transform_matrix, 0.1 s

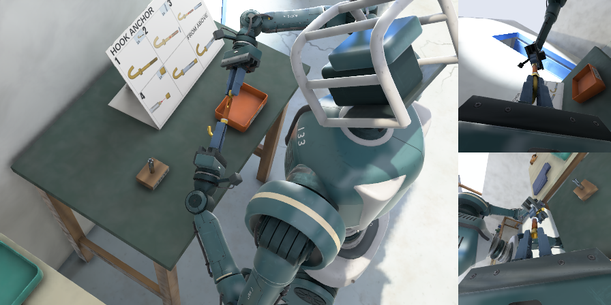R 384 -139 1022, -30 91 -29, 72 1 -70, 14. L 355 -39 990, 29 -91 29, -15 -34 -93, 9. Base. Camera 7 586 2043, 24 -46 -85, -84 -53 6
right matrix: 0.632 0.716 -0.296 0.384 0.412 0.013 0.911 -0.139 0.656 -0.698 -0.287 1.022; gripper: 0.014
left matrix: -0.945 -0.149 0.293 0.355 -0.229 -0.341 -0.912 -0.039 0.235 -0.928 0.288 0.990; gripper: 0.009
base: 0.000 0.000 0.000

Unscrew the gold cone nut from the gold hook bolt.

right matrix: 0.200 0.937 -0.288 0.384 0.349 0.206 0.914 -0.139 0.916 -0.284 -0.285 1.022; gripper: 0.000
left matrix: -0.815 -0.503 0.289 0.354 -0.078 -0.398 -0.914 -0.040 0.575 -0.767 0.285 0.990; gripper: 0.000
